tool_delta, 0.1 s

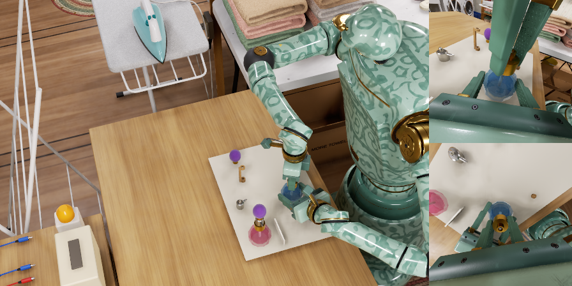R 144 1388 1062, 0 100 0, 23 0 97, 30. L 143 1441 1063, -47 38 79, 86 0 51, 65. Camera 1479, -5 75 66, 100 6 0

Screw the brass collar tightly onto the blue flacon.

R500501500500500552490 L500500500500500500490
